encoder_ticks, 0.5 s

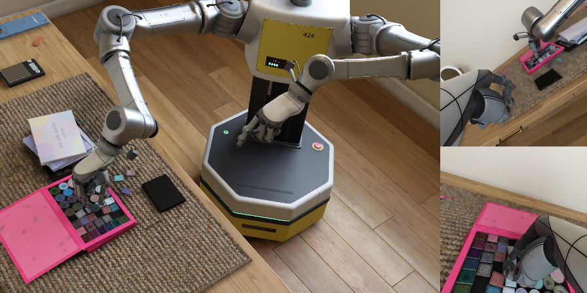R joints 88 72 -93 89 63 -68 112, 780 -467 47, 23 15 -96, 49 -87 -2, 5, tips 16 35 135, 17 65 136, 7 48 80, -11 43 71. L joints 111 52 -86 119 72 -48 63, 596 -61 184, 12 -12 -99, -71 68 -17, 0, tips 27 -85 102, 31 -119 131, 6 -44 71, -10 -41 63. Torso joints 445. Camera 1711 -99 1319, -68 -4 -73, -14 99 8
3046,2866,990,3062,2763,1277,3320,5,16,35,135,17,65,136,7,48,80,-11,43,71,3312,2639,1067,3407,2870,1504,2763,0,27,-85,102,31,-119,131,6,-44,71,-10,-41,63,445

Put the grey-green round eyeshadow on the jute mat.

3041,2862,989,3053,2759,1283,3319,5,16,35,135,17,66,136,7,47,80,-11,43,71,3312,2639,1067,3406,2870,1505,2763,0,27,-85,103,31,-119,131,6,-44,70,-10,-41,63,445
